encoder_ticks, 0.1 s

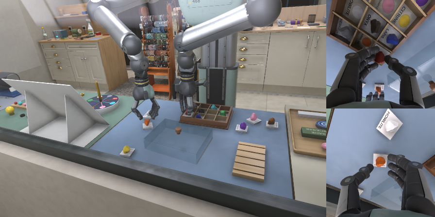R joints 78 39 -111 102 -64 -16 19, 456 -203 860, 0 -1 -100, -68 74 -1, 34, tips 0 -26 145, 23 25 147, 0 26 147, -23 25 147. L joints 73 4 -110 98 -71 -19 34, 356 -40 856, -1 -1 -100, 86 51 -2, 20, tips 0 18 145, 23 -12 145, 0 -20 147, -23 -12 145. Torso joints 858. Base. Camera 1168 245 1310, -80 -40 -45, -41 91 -9
2933,2487,783,3204,1322,1870,2261,34,0,-26,145,23,25,147,0,26,147,-23,25,147,2876,2089,796,3159,1245,1828,2440,20,0,18,145,23,-12,145,0,-20,147,-23,-12,145,858,0,0,2048

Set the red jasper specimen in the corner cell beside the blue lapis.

2932,2487,783,3204,1322,1870,2261,34,0,-26,145,23,25,147,0,25,147,-23,25,147,2869,2077,787,3147,1244,1817,2445,6,0,11,143,23,-11,145,0,-9,144,-23,-12,145,858,0,0,2048
